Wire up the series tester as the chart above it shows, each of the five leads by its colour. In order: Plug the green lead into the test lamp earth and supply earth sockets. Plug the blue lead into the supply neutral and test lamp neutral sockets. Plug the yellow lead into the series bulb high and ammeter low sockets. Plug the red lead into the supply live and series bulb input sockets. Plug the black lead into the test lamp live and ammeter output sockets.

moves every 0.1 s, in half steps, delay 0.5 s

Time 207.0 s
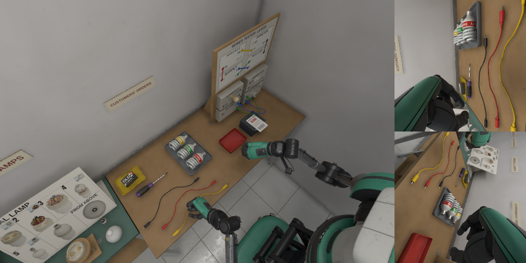C557 R553708358481571568406507466014t515526624i515567626m507543574r490540566l479539560e648723331 L481733287430568477533502406005t516468623i516439625m506457573r490460565l479461558e530721194

L493510495
hold
hold
hold
L500508500
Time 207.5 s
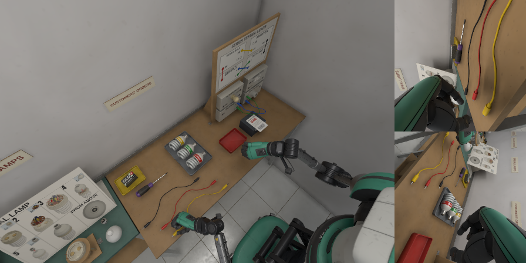C557 R553708358481571568406507466014t515526624i515567626m507543574r490540566l479539560e648723331 L467752275441568457566509425012t515472624i515435626m506457574r490460566l479461560e536725197

L502520500
L504538498
L506548497
L504544498500502500500
L502534500
L500522500
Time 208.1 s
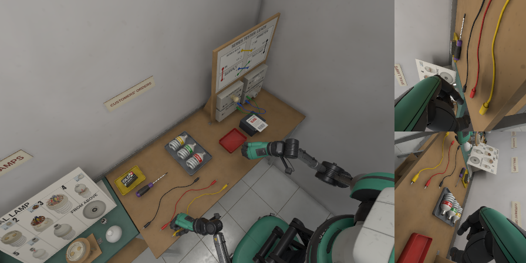C557 R553708358481571568406507466014t515526624i515567626m507543574r490540566l479539560e648723331 L467753275441568456566510426012t515472624i515435626m506457574r490460566l479461560e536725197

L500514500
L500508498
hold
L498506498500500500500t503500501
Lt504500501
